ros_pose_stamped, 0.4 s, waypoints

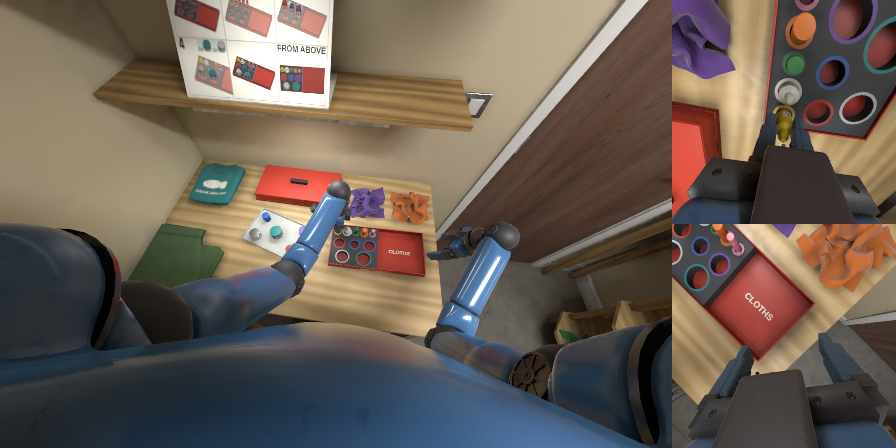R 480 -309 128, 25 35 -91, 82 -57 0, 94. L 548 62 60, 0 0 -100, -100 0 0, 23. Base. Camera 97 9 856, 50 7 -86, 14 -99 0
right_pose: {position: {x: 0.4795, y: -0.3089, z: 0.1275}, orientation: {x: -0.866, y: -0.451, z: -0.194, w: 0.099}}
right_gripper: {position: 0.0940}
left_pose: {position: {x: 0.5482, y: 0.0620, z: 0.0603}, orientation: {x: -0.707, y: 0.708, z: 0.000, w: 0.000}}
left_gripper: {position: 0.0230}
base: {forward: 0.0000, left: 0.0000, turn_left: 0.000}

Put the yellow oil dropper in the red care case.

right_pose: {position: {x: 0.4795, y: -0.3088, z: 0.1276}, orientation: {x: -0.866, y: -0.451, z: -0.194, w: 0.099}}
left_pose: {position: {x: 0.5477, y: 0.0627, z: 0.0559}, orientation: {x: -0.710, y: 0.704, z: 0.000, w: 0.002}}
left_gripper: {position: 0.0192}
base: {forward: -0.0004, left: 0.0005, turn_left: 0.000}
